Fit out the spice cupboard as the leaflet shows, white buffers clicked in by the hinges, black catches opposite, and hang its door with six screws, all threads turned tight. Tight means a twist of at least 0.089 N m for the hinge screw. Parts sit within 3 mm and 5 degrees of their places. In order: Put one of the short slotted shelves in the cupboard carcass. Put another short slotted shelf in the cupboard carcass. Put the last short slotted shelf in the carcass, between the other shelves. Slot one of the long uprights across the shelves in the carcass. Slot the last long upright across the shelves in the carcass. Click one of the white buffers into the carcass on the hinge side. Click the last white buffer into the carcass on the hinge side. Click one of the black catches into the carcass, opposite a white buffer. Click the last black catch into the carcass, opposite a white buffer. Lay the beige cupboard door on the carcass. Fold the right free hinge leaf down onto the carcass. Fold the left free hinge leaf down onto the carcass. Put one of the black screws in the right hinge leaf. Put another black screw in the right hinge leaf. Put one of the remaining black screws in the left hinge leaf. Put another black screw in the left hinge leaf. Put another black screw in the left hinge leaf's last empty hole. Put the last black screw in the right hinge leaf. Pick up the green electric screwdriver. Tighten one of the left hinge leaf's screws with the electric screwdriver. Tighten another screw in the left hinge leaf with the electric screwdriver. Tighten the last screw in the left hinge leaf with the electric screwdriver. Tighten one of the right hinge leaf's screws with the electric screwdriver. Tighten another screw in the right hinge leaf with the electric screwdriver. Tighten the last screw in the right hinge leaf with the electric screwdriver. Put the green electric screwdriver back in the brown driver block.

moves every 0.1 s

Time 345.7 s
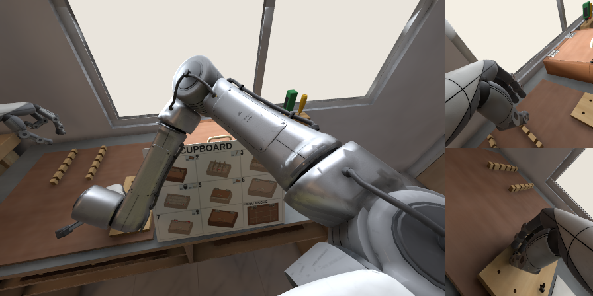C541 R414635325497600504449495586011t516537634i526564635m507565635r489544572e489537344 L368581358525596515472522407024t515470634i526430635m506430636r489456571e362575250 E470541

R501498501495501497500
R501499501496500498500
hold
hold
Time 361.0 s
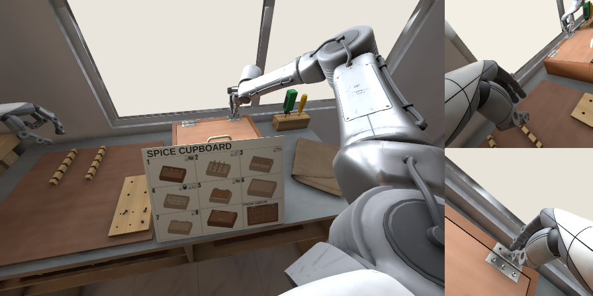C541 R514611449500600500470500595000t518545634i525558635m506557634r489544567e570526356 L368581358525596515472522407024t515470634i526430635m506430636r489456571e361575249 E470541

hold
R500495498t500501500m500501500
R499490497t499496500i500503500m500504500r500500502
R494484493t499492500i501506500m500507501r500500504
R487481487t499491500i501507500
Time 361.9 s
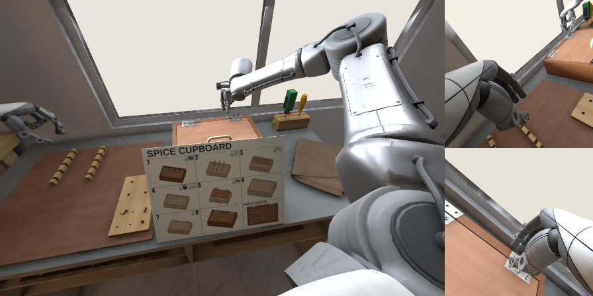C541 R502603439500600501470499595013t516536634i526565635m506564635r489544571e570520355 L368581358525596515472522407024t515470634i526430635m506430636r489456571e361575249 E470541

R459494465e483493502
R458494463e482495503
R457494463500499500500e479495503
R457494463e476494503
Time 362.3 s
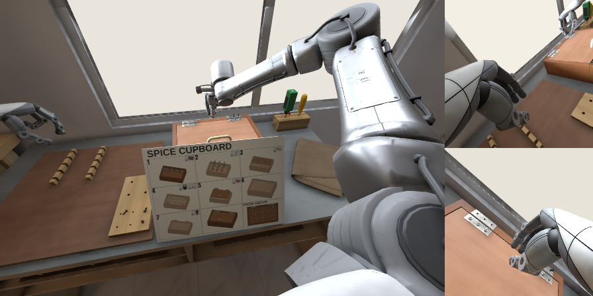C541 R485600424500600500469500595013t516536634i526565635m506564635r489544571e565517355 L368581358525596515472522407024t515470634i526430635m506430636r489456571e361575249 E470541

R456495463500499500500
R456494463499499500500
R457494463
R457494463500499500500e466494501
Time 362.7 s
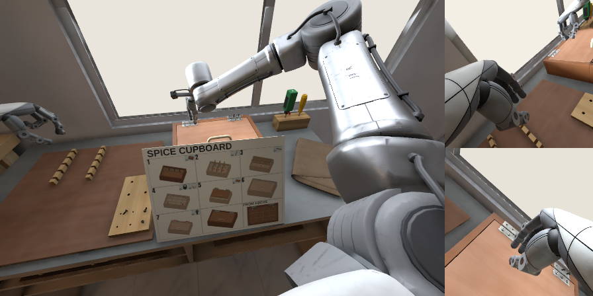C541 R467598410500600500468500595013t516536634i526565635m506564635r489544571e555515356 L368581358525596515472522407024t515470634i526430635m506430636r489456571e361575249 E470541

R457494462e463494500
R457494463500499500500e462495499
R457494463e461497498
R457494463499499500500e459497496
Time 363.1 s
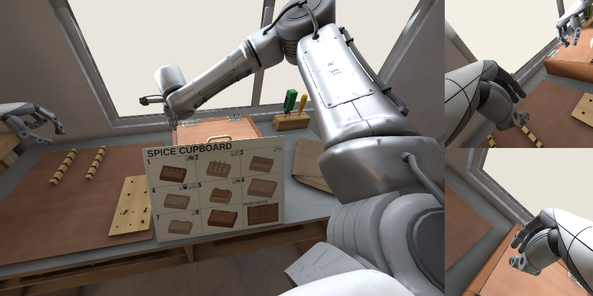C541 R449596395500600500467500594013t516536634i526565635m506564635r489544571e540512356 L368581358525596515472522407024t515470634i526430635m506430636r489456571e361575249 E470541

R458495462500499500500e459498495
R459496461500499500500e459500494
R462498459e460500492
R465501457500499500500e461500490
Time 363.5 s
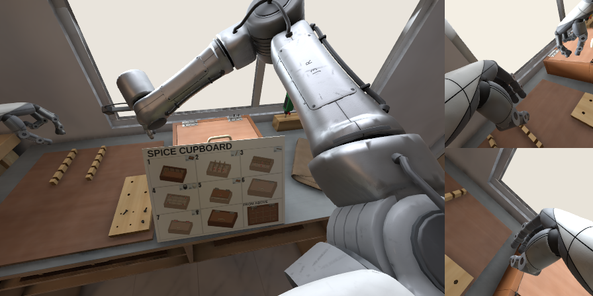C541 R432595379500600500466500594013t516536634i526565635m506564635r489544571e525510353 L368581358525596515472522407024t515470634i526430635m506430636r489456571e362575249 E470541

R469505454500498500500e464502490
R474509451e466505491
R482513449500498500500e470506492
R488517448e473507492
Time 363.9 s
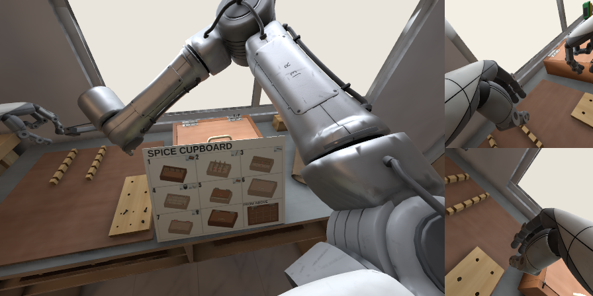C541 R420599359501600500464500593013t516536634i526565635m506564635r489544571e511511349 L368581358525596515472522407024t515470634i526430635m506430636r489456571e362575249 E470541

R495521449500498501500e476510493
R501524449499498501500e479513495
R508526452499498500500e481514496
R512528453e481516496
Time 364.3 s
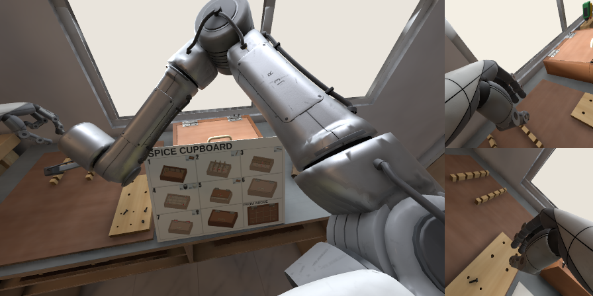C541 R420609338500600500462500592013t516536634i526565635m506564635r489544571e502515346 L368581358525596515472522407024t515470634i526430635m506430636r489456571e362575250 E470541

R514528457500499500500e482517496
R514526461500498500500
R514524467
R515523472
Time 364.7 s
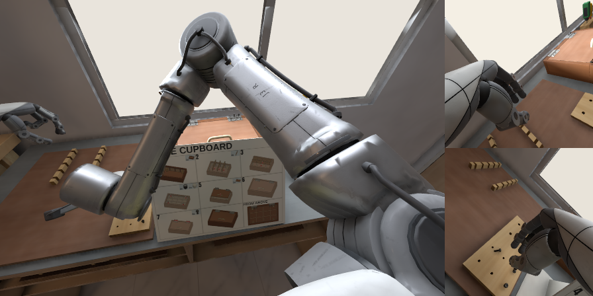C541 R425620322500600501460499592013t516536634i526565635m506564635r489544571e495521344 L368581358525596515472522407024t515470634i526430635m506430636r489456571e362575250 E470541

R516520480
R517518488499499500500
R517515496e503510505
R516513501
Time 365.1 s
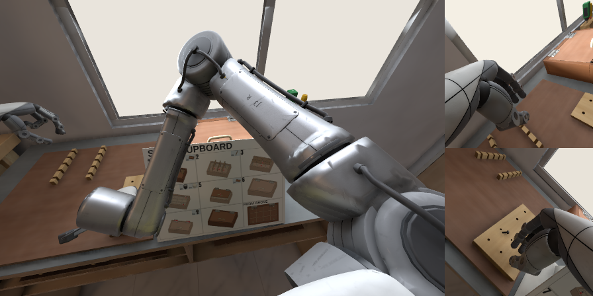C541 R431628316500600500459500591013t516536634i526565635m506564635r489544571e494528345 L368581358525596515472522407024t515470634i526430635m506430636r489456571e362575250 E470541

R510507501
hold
R502499500
hold
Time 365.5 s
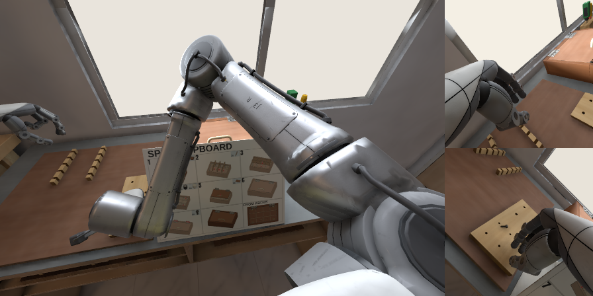C541 R434630317500600500459500591013t516536634i526565635m506564635r489544571e495529346 L368581358525596515472522407024t515470634i526430635m506430636r489456571e362575250 E470541

hold
R501499500
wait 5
R502500500
hold
